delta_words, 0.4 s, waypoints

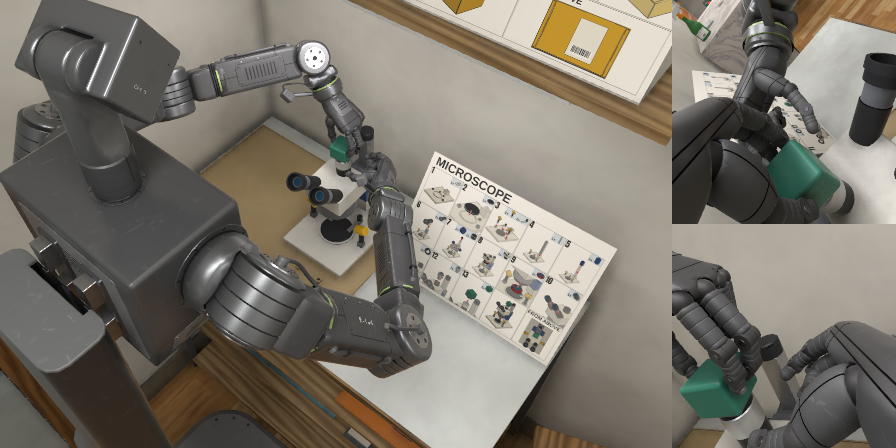R 47 1011 966, -63 44 64, 67 -12 74, 31, tips 13 9 104, 13 69 105, 5 37 62, -8 34 55, -18 33 50. L 12 985 999, 3 100 4, -70 -1 71, 37, tips 14 -13 104, 20 -64 105, 5 -62 105, -9 -36 47, -18 -35 43. Base. Camera 1278, 0 78 62, 100 0 0

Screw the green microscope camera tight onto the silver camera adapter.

R right 0 tipright 1 close 1t500500500i500500500m500500500r500500500l499500499 L away 1 tipaway 0 open 3t500501500i500498500m500498500r500500500l501501501 B500500500
